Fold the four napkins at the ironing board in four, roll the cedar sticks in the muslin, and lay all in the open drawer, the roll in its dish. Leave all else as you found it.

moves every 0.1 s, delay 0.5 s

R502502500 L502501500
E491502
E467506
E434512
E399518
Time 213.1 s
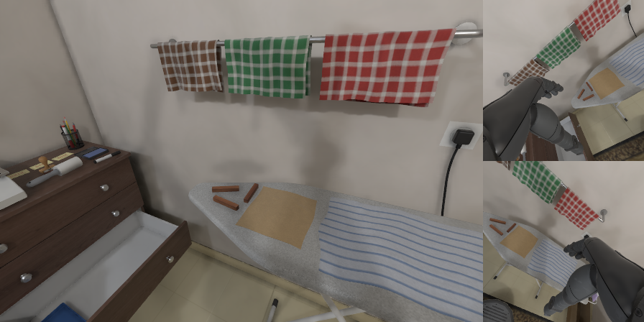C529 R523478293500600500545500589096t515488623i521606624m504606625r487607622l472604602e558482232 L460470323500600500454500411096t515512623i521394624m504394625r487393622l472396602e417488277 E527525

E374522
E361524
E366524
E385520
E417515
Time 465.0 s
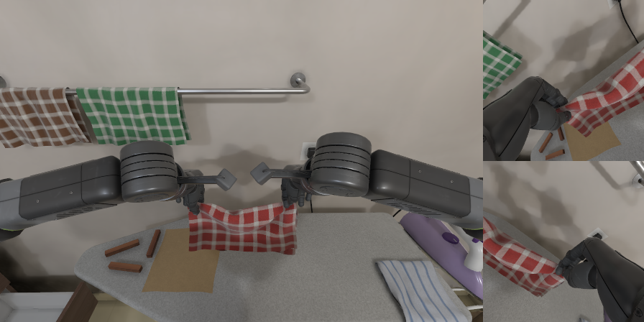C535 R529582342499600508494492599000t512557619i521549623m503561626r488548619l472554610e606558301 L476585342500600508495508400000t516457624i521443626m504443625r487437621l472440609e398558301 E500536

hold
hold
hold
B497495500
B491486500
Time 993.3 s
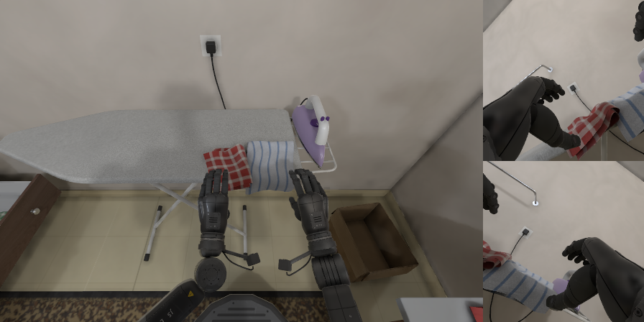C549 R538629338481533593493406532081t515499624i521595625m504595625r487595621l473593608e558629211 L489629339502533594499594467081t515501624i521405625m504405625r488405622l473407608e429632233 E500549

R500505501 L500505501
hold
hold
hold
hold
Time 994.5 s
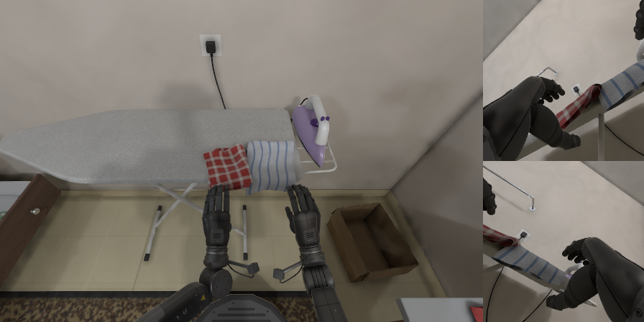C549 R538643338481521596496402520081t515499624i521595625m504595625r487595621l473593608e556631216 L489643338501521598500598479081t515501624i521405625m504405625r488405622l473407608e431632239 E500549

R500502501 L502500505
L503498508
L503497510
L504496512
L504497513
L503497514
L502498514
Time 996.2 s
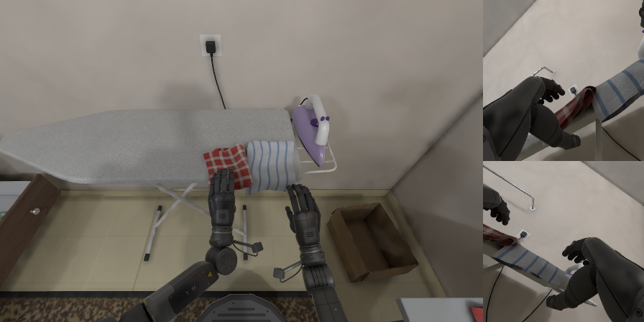C549 R539643338481521596496402520081t515499624i521595625m504595625r487595621l473593608e556631217 L492640352501521598500598479081t515501624i521405625m504405625r488405622l473407608e435632249 E500549

L500495501
L500493495
L499493491
L499493490
L499493492
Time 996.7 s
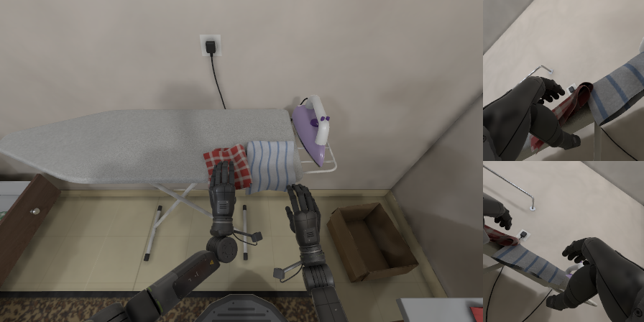C549 R539643338481521596496402520081t515499624i521595625m504595625r487595621l473593608e556631217 L492639358501520598500598480081t515501624i521405625m504405625r488405622l473407608e437632254 E500549

L500492495500501500500
L500493497
L500494498t500495501
Lt500493501e502501495
L500500501t500493501
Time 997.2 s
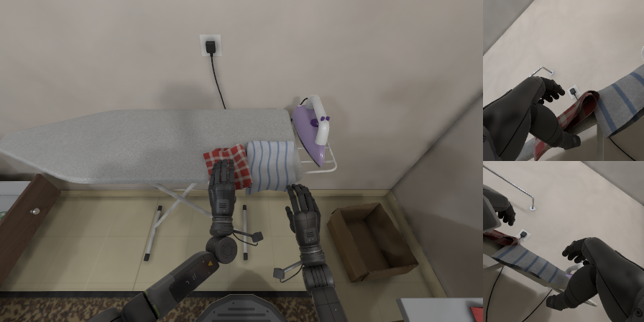C549 R539643338481521596496402520081t515499624i521595625m504595625r487595621l473593608e556631217 L492635356501521598500598479082t515502624i521405625m504405625r488405622l473407608e435632252 E500549

hold
Lt500494501
hold
Lt500493501i500503500m500503500r500502500l499504501
Li500505500m500505500r500504500l500506501
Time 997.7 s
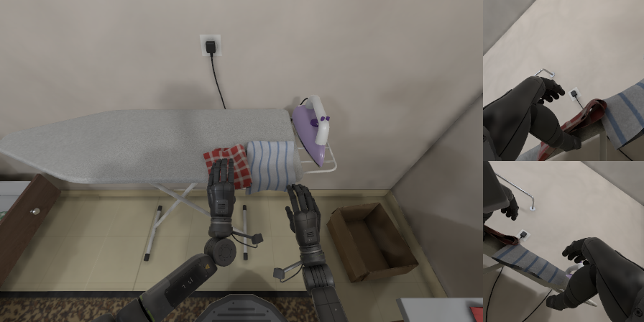C549 R539643338481521596496402520081t515499624i521595625m504595625r487595621l473593608e556631217 L492632354502521598500598479084t515504624i521405625m504405625r488405622l473407608e434632249 E500549

L500502501t500494500i500505500m500505500r500504500l500506501
Li500505500m500505500r500504500l499501499
Li500505500m500505500r500504500l499498499
Lt500494500i500505500m500505500r500504500l499497498
Lt500493500i500505500m500505500r500505500l499497498
Li500505500m500505500r500505500l499497498
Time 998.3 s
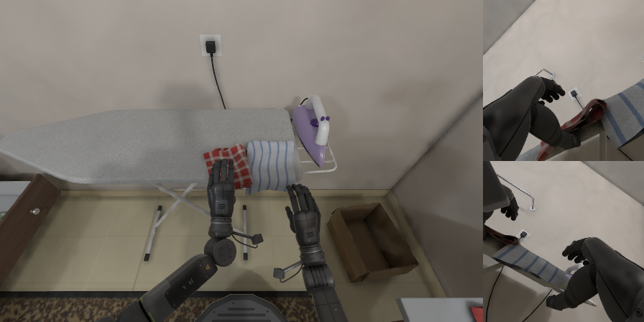C549 R539643338481521596496402520081t515499624i521595625m504595625r487595621l473593608e556631217 L492632354502521598500598479079t515502624i521408625m504408625r488406622l473413610e435632249 E500549

Lt500493500i500505500m500505500r500505500l499492498
Lt501492501i500505500m500505500r500505500
Li500505500m500505500r500505500
Li500505500m500505500r500505500
Li500505500m500505500r500505500
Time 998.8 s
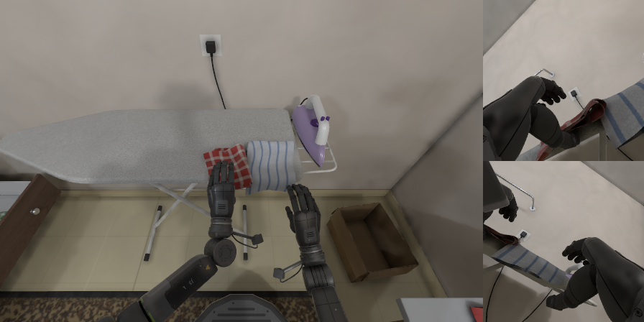C549 R539643338481521596496402520081t515499624i521595625m504595625r487595621l473593608e556631217 L492632354502521598500598479069t515499624i521415625m504415625r488413622l473417611e435632249 E500549

Lt500494500i500505500m500505500r500505500
Li500505500m500505500r500505500
Li500505500m500505500r500505500
Lt501493500i500505500m500505500r500505500
Li500505500m500505500r500505500
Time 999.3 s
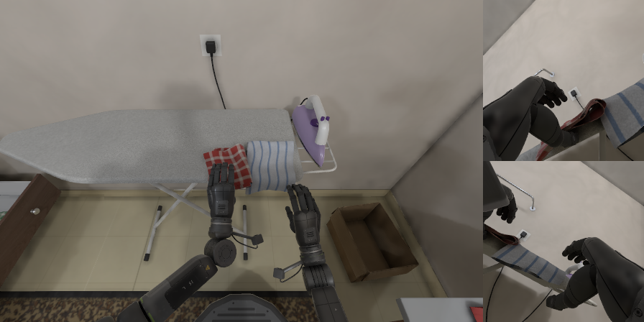C549 R539643338481521596496402520081t515499624i521595625m504595625r487595621l473593608e556631217 L492632354501521598500598479059t515496624i521423625m504423625r488420622l472410609e435632249 E500549

Li500505500m500505500r500505500
Lt501492500i500505500m500505500r500505500
Li500505500m500505500r500506500
Li500505500m500505500r500505500
Lt500492500i500505500m500505500r500506500
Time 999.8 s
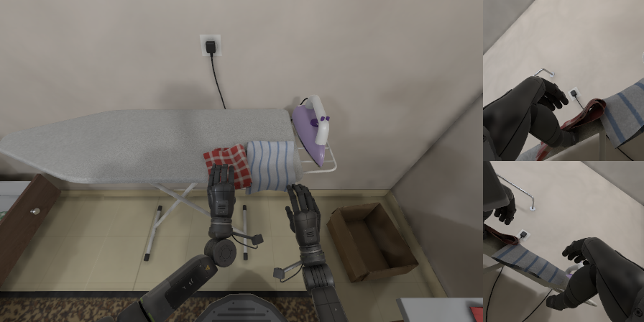C549 R539643338481521596496402520081t515499624i521595625m504595625r487595621l473593608e556631217 L492632354502521598500598479051t514496624i521431625m504430625r488428622l472410609e435632248 E500549

Lt500492500i500505500m500505500r500506500
Lt500491500i500505500m500505500r500506500
Li500506500m500505500r500506500
Lt501491501i500506500m500505500r500506500
Lt501490501i500506500m500505500r500506500
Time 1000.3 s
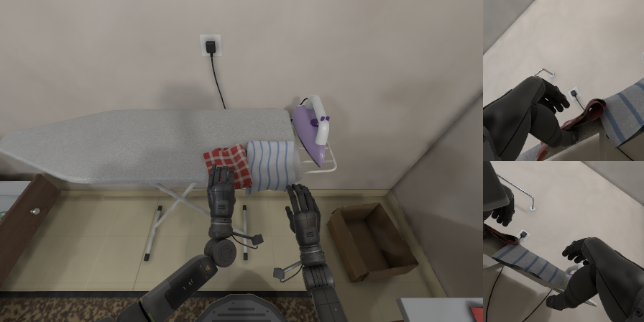C549 R539643338481521596496402520081t515499624i521595625m504595625r487595621l473593608e556631217 L492632353501521598500598479041t515494624i521438625m504438625r488436622l472410609e435632248 E500549

Lt501490500i500506499m500506500r500506500
Li500506499m500506500r500506499
Lt501490500
Lt501489500
Lt501489500
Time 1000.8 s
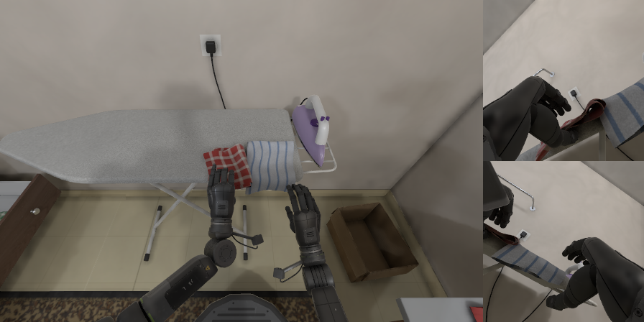C549 R539643338481521596496402520081t515499624i521595625m504595625r487595621l473593608e556631217 L492632353502521598500598479032t514493624i521446626m504446626r488445622l472410609e435632248 E500549

Lt501487500
hold
Lt501486500
Lt501485500
Lt501485500
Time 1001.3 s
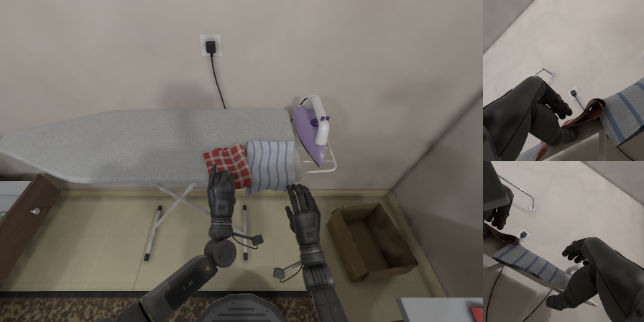C549 R539643338481521596496402520081t515499624i521595625m504595625r487595621l473593608e556631217 L492632353502522598500598478022t514491625i521455624m504453626r488453621l472410609e435632248 E500549

Lt501484499
Lt501483499
Lt500482499
R500502501
Lt501483499
Lt501483499
L499500505t501483499
L499501505t501483498
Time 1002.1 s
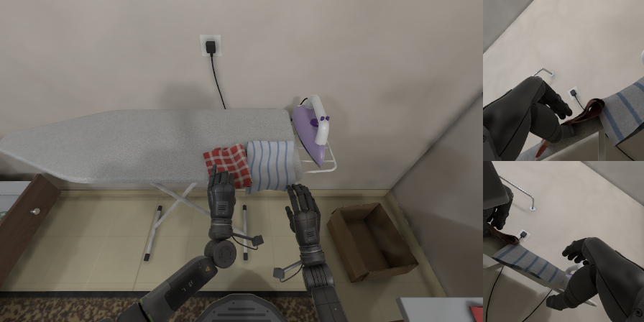C549 R539643338481521596496402520081t515499624i521595625m504595625r487595621l473593608e556631217 L492632353502522598500598478016t515485626i521455624m504453626r488453621l472410609e435632248 E500549

L499502504t501482498
Lt501483498
L499501504t500484498
L499502504t500484498
L499502504501499500500t500484497
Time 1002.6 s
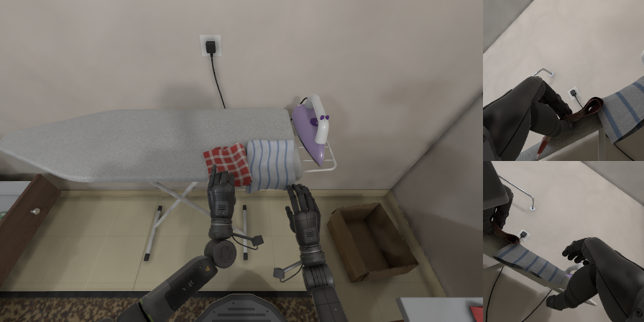C549 R539643338481521596496402520081t515499624i521595625m504595625r487595621l473593608e556631217 L492632353502522598500598478007t514475627i521455624m504453626r488453621l472410609e435632248 E500549

L499503504t501484496i500503499m500503499
Lt501477493i499507497m500505497
L499502505t502473491i499509496m501506496
L499502505m501506497
L499503504
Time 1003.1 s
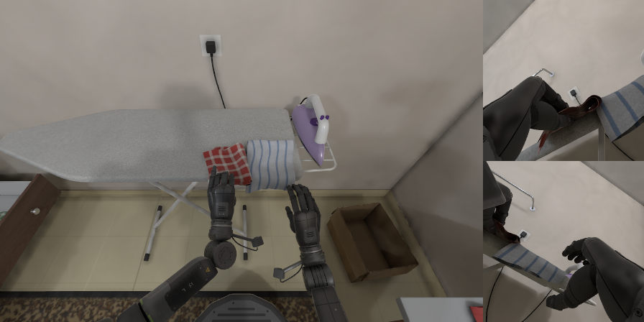C549 R539643338481521596496402520081t515499624i521595625m504595625r487595621l473593608e556631217 L492633353502522598500598478001t515468627i521452625m504452626r488453621l472410609e434632248 E500549

hold
L499503504
L499503505
L499503505
L499504505
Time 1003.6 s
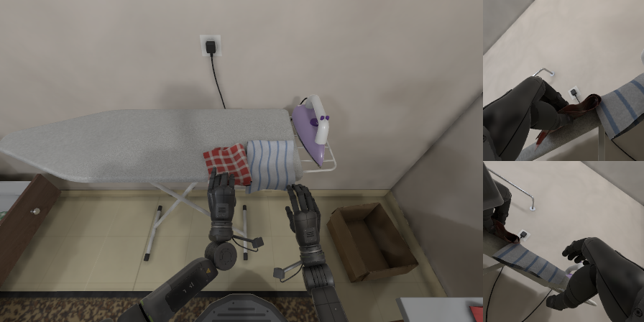C549 R539643338481521596496402520081t515499624i521595625m504595625r487595621l473593608e556631217 L492634352501522598500598478000t515466627i522451625m504451626r488453621l472410609e435632248 E500549

L499504504
L499505504
L499505504
L499505503
L499505503
hold
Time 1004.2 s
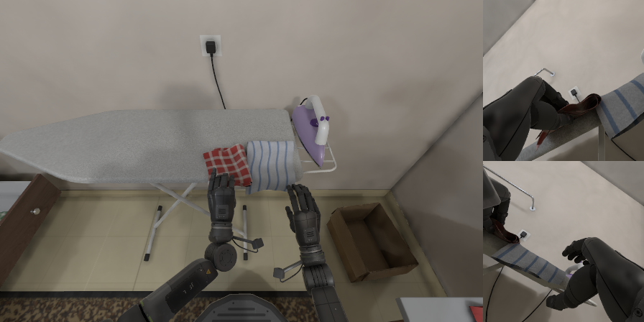C549 R539643338481521596496402520081t515499624i521595625m504595625r487595621l473593608e556631218 L492634352501521598500598479000t515465627i522451625m504451627r488453621l472410609e435632248 E500549

hold
L499504503
hold
hold
hold
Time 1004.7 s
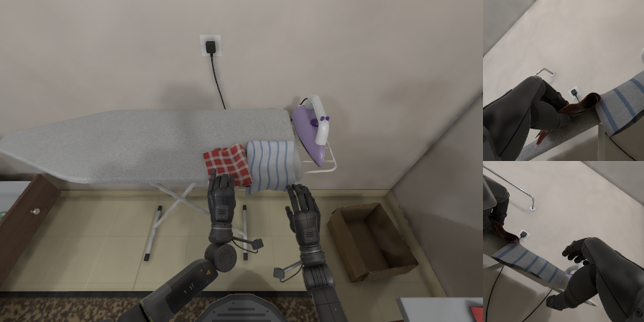C549 R539643338481521596496402520081t515499624i521595625m504595625r487595621l473593608e556631217 L492635351501521598500598479000t515465627i522451625m504451627r488453621l472410609e435632248 E500549

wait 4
L500501502
L500499502
L499495501499499500500
L499492501498499500500
L500489501497500500500
L500489502495500500500
L499488503495500500500
L499488504495500500500e498500497
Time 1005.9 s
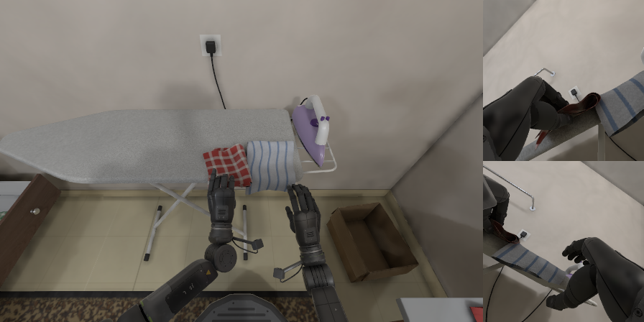C549 R539643338481521596496402520081t515499624i521595625m504595625r487595621l473593608e556631217 L492635351501521598500598479000t515466627i522451625m504451627r488453621l472410609e435632247 E500549

L498489505495500500500e497499501
L499490506495500500500e497499502
L499492505e497499503
L499495504498500500500e496499504
Le497499503
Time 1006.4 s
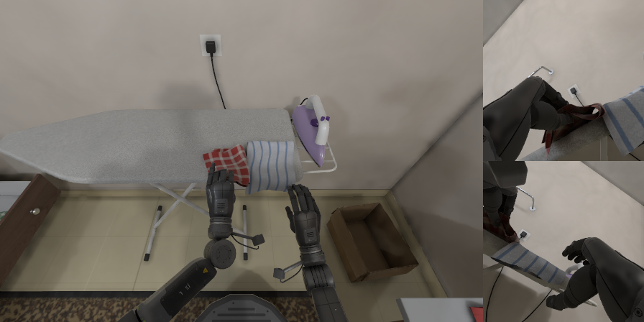C549 R539643338481521596496402520081t515499624i521595625m504595625r487595621l473593608e556631217 L491628352500528596500596472000t515466627i522451625m504451627r488453621l472410609e435633244 E500549

hold
L500502501
hold
hold
L500498503498501500500
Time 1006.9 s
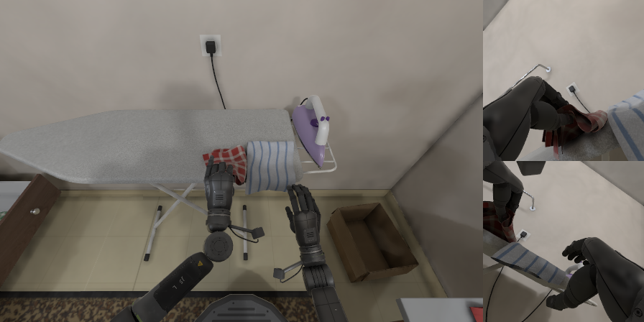C549 R539643338481521596496402520081t515499624i521595625m504595625r487595621l473593608e556631217 L491624354500534594500594466000t515466627i522451625m504451627r488453621l472410609e433632246 E500549

Re506500499 L499495504496501500500
L498490506495502500500e498500503
R499502501e508500500 L498488508494503499500e497499505
R498502501e504500500 L497484511493503499500e499499507
R497502502 L497483511491503499500
R497502502 L497482512491504499500
R496501501500499500500 L497483512492504499500
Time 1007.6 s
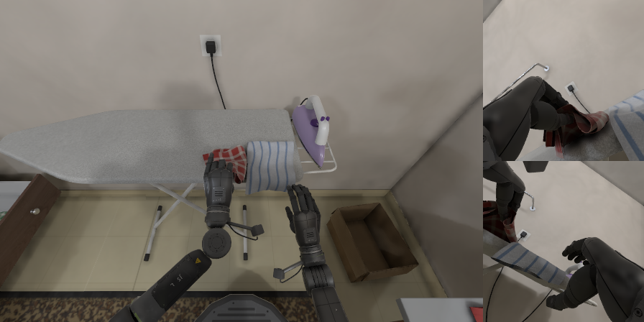C549 R539643338481521596496402520081t515499624i521595625m504595625r487595621l473593608e557631217 L490622354501537593500593463000t515466627i522451625m504451627r488453621l472410609e433632246 E500549

R496502501 L496484513492504500500
R496502501 L496484513491504500500
R495502501 L495484513492503499500
R494501501 L495485513493502499500
R493502500 L495486514494502499500
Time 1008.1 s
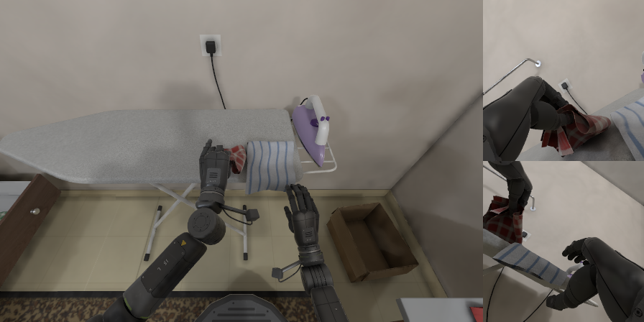C549 R537643338481521596496402520081t515499624i521595625m504595625r487595621l473593608e558631217 L489614359507549587499587451000t515465627i522451625m504451627r488453621l472410609e432632249 E500549

R492502500 L494486514494502499500
R491502501 L494486515494502499500
R490502501e498500500 L493486515494502499500
R491502501 L493487515494502499500
R491502501e501500500 L493486515494502499500
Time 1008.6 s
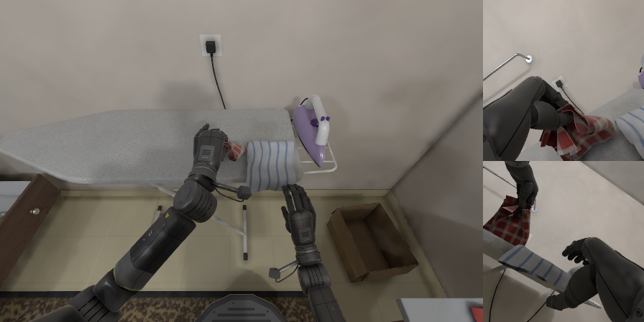C549 R535643338480521596495402520081t515499624i521595625m504595625r487595621l473593608e557631217 L487606365512560579497580440000t515465627i522451625m504451627r488453621l472410609e427628261 E500549

R492501501500500501500e499500500 L494486514494502499500
R492502501e498500500 L493485514494501499500
R492502501e498500501 L493485514495501499500
R492501502e500500502 L493485513496501499500
R493501502e501500502 L494487512496501499500
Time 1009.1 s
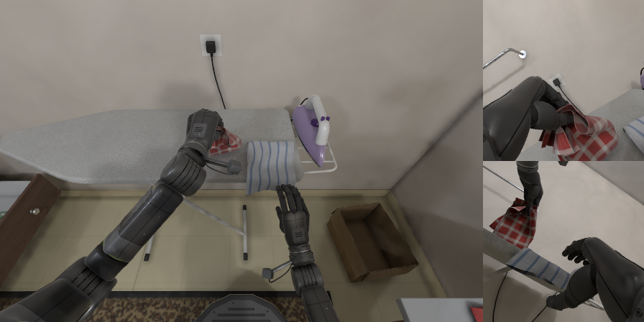C549 R531643338480521596495402520081t515499624i521595625m504595625r487595621l473593608e556631218 L484598372517567572496573432000t515465627i522451625m504451627r488453621l472410609e423622273 E500549

R494502502e501501502 L495488511496501499500
R495502501 L496491508497501500500
R497502501 L497493506498501500500
R499501501
hold
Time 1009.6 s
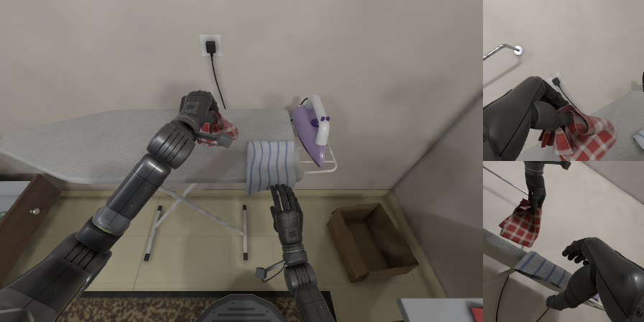C549 R526643338480521596496402520081t515499624i521595625m504595625r487595621l473593608e555631219 L481591378520573565496567426000t515465627i522451625m504451627r488453621l472410609e419614283 E500549

R500501500
hold
hold
hold
hold
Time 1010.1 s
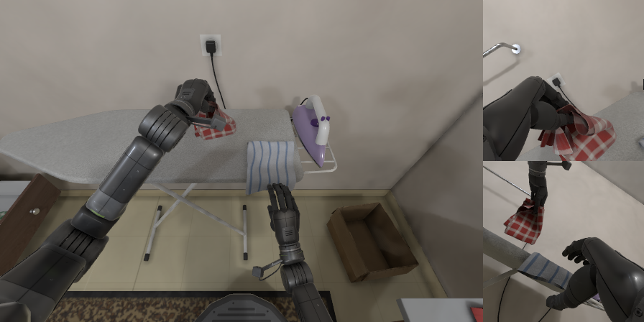C549 R524644339480521596496402520081t515499624i521595625m504595625r487595621l473593608e555632219 L479587381521576562495564423000t515465627i522451625m504451627r488453621l472410609e418609288 E500549

R501501499 L501501499
hold
hold
L501500500
hold
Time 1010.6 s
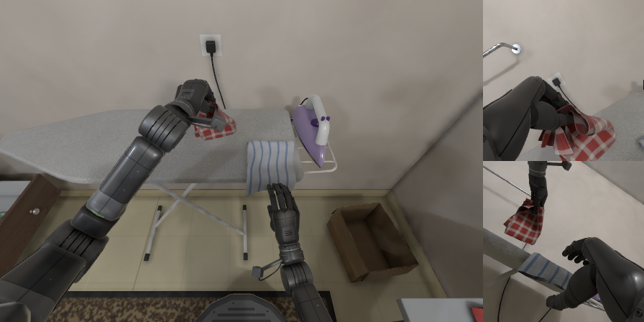C549 R524644339480521596496402520081t515499624i521595625m504595625r487595621l473593608e555632219 L479587381521576562495564423000t515465627i522451625m504451627r488453621l472410609e418610288 E500549

hold
hold
hold
hold
R500501502
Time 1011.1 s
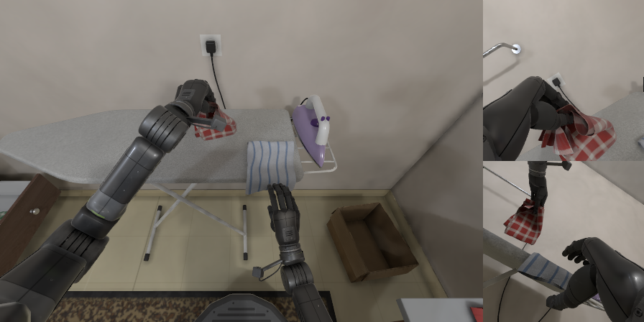C549 R524643339480521596496402520081t515499624i521595625m504595625r487595621l473593608e555631219 L479586381521576562495564423000t515465627i522451625m504451627r488453621l472410609e418610288 E500549

R500500504
R500499507
R499499510
R499499512
R499498512e503502510
R500498512e506502510
R500499513500500499500e506502511
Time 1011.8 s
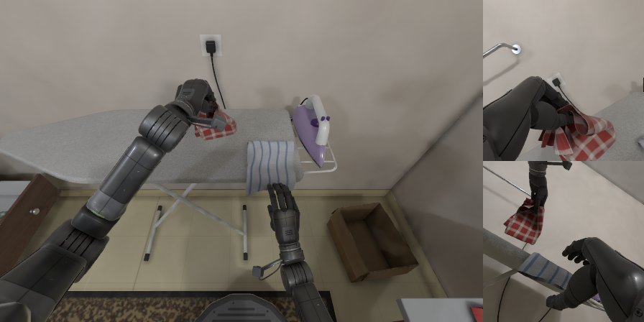C549 R524643339480521596496402520081t515499624i521595625m504595625r487595621l473593608e555632220 L479586381521576562495564423000t515465627i522451625m504451627r488453621l472410609e418610288 E500549

R500500513e503502511
R500500513e500501512
R500501514e499501512
R500501515e499501514
R501502515
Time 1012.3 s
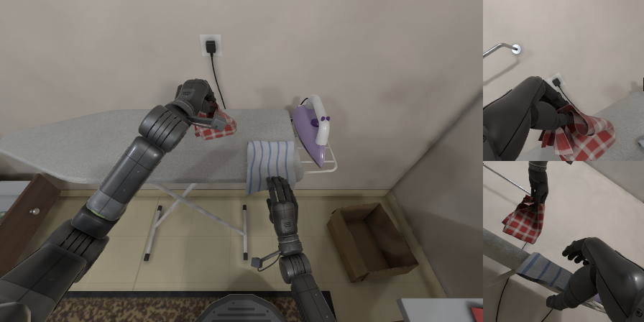C549 R524642345480521596496402520081t515499624i521595625m504595625r487595621l473593608e556633225 L479586381521576562495564423000t515465627i522451625m504451627r488453621l472410609e418610288 E500549

R501500515
R501501513
R500500511
R500498507
R500494504
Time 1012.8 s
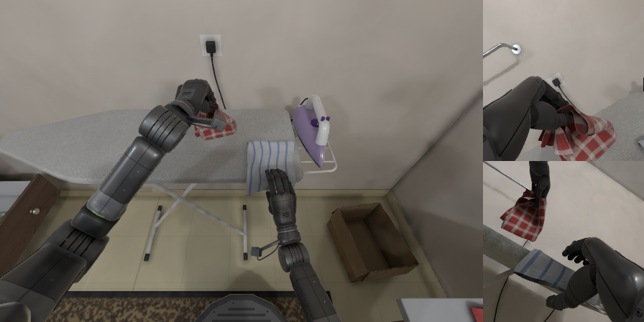C549 R524642352480521596495402520081t515499624i521595625m504595625r487595621l473593608e556633231 L479586381521576562495564423000t515465627i522451625m504451627r488453621l472410609e418610288 E500549

R500492500
R501490498
R501491494
R500492490
R500494489
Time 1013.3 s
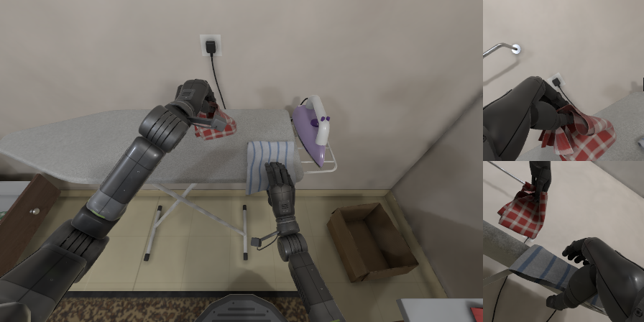C549 R524641358480521596495402520081t515499624i521595625m504595625r487595621l473593608e556634237 L479587381521576562495564423000t515465627i522451625m504451627r488453621l472410609e418610288 E500549

R500495491
R500495494
R500496496
hold
R500500499
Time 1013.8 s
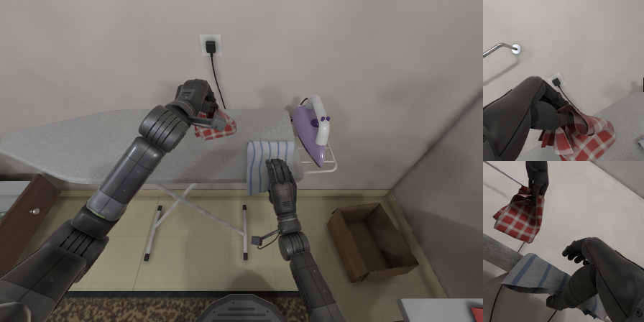C549 R524636356480521596495402521081t515499624i521595625m504595625r487595621l473593608e556634234 L479587381521576562495564423000t515465627i522451625m504451627r488453621l472410609e418610288 E500549

Rt499502501
hold
hold
hold
Rt500501500
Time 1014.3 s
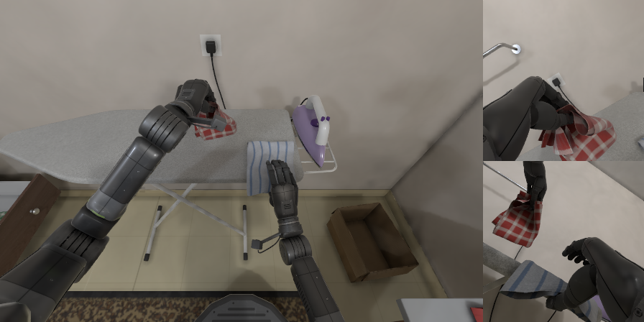C549 R524634353480521596495402520082t515498624i521595625m504595625r487595621l473593608e556633231 L479587381521576562495564423000t515465627i522451625m504451627r488453621l472410609e418610288 E500549

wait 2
R501499500t500501499
R501497500
R501495499500501501500
R500494499t500501500
R500494499
R500495499t500499500
R501496500
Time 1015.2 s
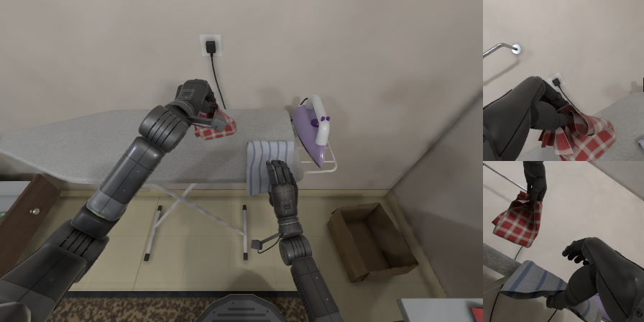C549 R524634353480521596495402520081t515498625i521595625m504595625r487595621l473593608e556633230 L479587381521576562495564423000t515465627i522451625m504451627r488453621l472410609e418610288 E500549

R501498500
hold
hold
R500501500
Rt500506500i500496500m500496500r500496500l500495501
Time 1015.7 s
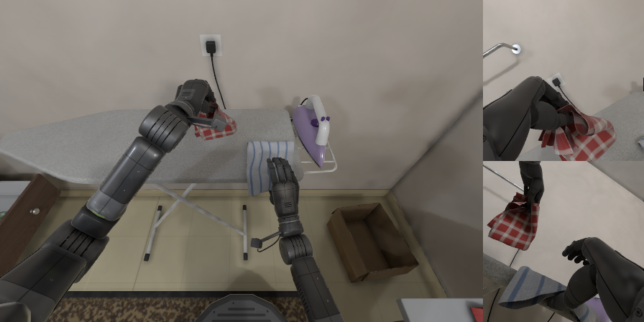C549 R524630353481521596496402521080t515500624i521595625m504595625r487595621l473593608e555633229 L479587381521576562495564423000t515465627i522451625m504451627r488453621l472410609e418610288 E500549

Rt500507500i500495500m500495500r500495500l500494501
R500502500t500507500i500495500m500495500r500495500l499495501
Rt500507500i500495500m500495500r500495500l499499499
Rt500507501i500495500m500495500r500495500l499502499
Rt500507501i500495500m500495500r500495500l499503498
Ri500495500m500495500r500495500l499503498
Rt500505500i500495500m500495500r500495500l499503498
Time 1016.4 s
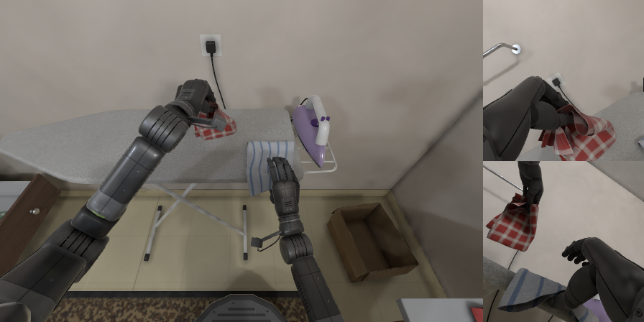C549 R524629353481521596496402521074t515503624i521592625m504592625r487592621l474586610e556633229 L479587381521576562495564423000t515465627i522451625m504451627r488453621l472410609e418610288 E500549

Ri500495500m500495500r500495500l499508498
Ri500495500m500495500r500495500
Rt500505500i500495500m500495500r500495500
Ri500495500m500495500r500495500
Rt500505500i500495500m500495500r500495500
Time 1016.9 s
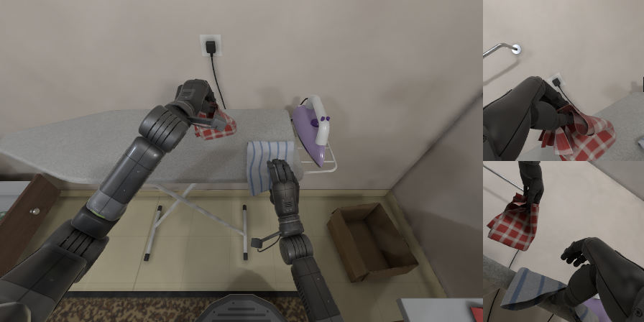C549 R524630353481521596496402521062t515507625i521584625m504584625r487585621l473582611e555633229 L479586381521576562495564423000t515465627i522451625m504451627r488453621l472410609e418610288 E500549

Rt500505500i500495500m500495500r500495500
Ri500495500m500495500r500495500
Rt500506500i500495500m500495500r500495500
Rt500501500i500495500m499495500r500495500
Ri500495500m499495500r500495500
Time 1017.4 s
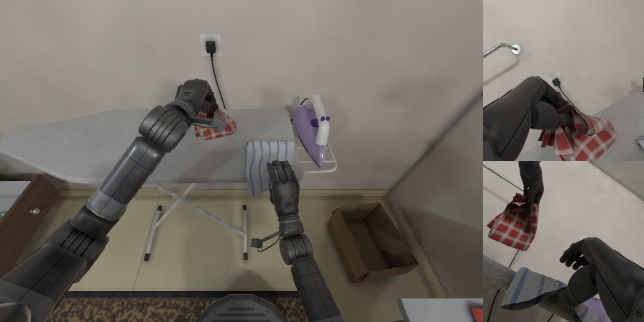C549 R524630353481521596496402521054t515508624i521577625m504577625r487577621l472590609e555633229 L479586381521576562495564423000t515465627i522451625m504451627r488453621l472410609e418610288 E500549

R500500501i500495500m500495500r500495500
Ri500495500m500495500r500495500
Ri500495500m500495500r500495500
Ri500495500m500495500r500495500
Ri500495500m500495500r500495500
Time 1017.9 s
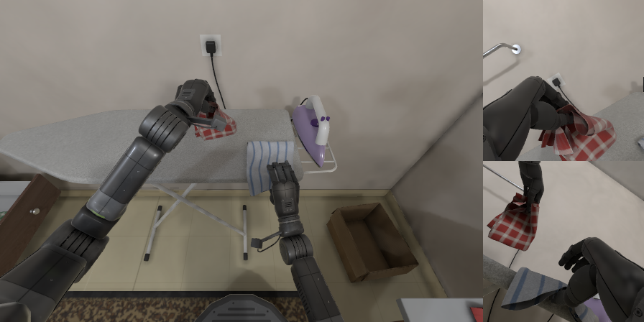C549 R524630353481521596496402521045t515509624i521569625m504569625r488570621l472590609e555633229 L479586381521576562495564423000t515465627i522451625m504451627r488453621l472410609e418610288 E500549

Ri500495500m500495500r500495500
Ri500494500m500495500r500495500
Ri500494500m500495500r500495500
Ri500494500m500495500r500495500
Ri500494500m500494500r500495500
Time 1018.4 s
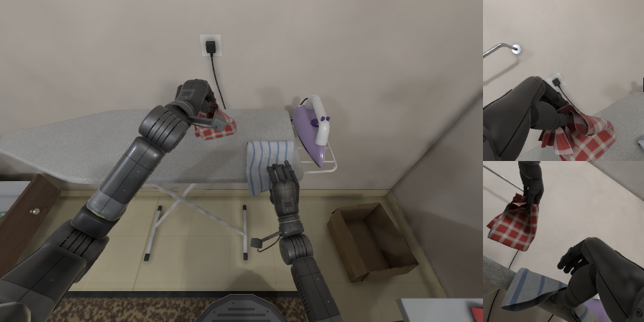C549 R524630353481521596496402521039t515508624i521562625m504562625r488562622l472590609e555633229 L479587381521576562495564423000t515465627i522451625m504451627r488453621l472410609e418610288 E500549

Ri501494499m500494500r500495500
Ri500494499m500494500r500495500
Rt500510500i500497499m500499499r500495500
Rt500515499i499496498m500499498
Rt501521498i499494498m501498498
